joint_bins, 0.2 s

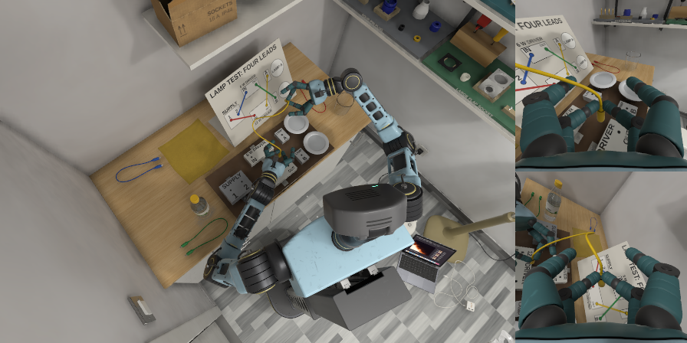R joints 49 41 -27 95 103 -70 9, 556 -105 352, 25 89 -38, 80 3 60, 66, tips 19 -41 131, 19 41 131, -19 8 126, -19 -8 127. L joints 10 29 -45 126 10 -34 107, 459 -42 193, 68 -70 -24, -72 -69 -3, 67, tips 19 42 131, 19 -41 131, -19 -9 126, -19 9 126. Torso joints 826. Base. Camera 44 251 1260, 32 -15 -94, -41 -91 0

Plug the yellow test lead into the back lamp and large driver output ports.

106 128 130 120 134 139 139 152 128 128 128 128 128 128 128 128 128 128 128 128 116 120 128 123 115 137 128 152 128 128 128 128 128 128 128 128 128 128 128 128 128 128 128 128
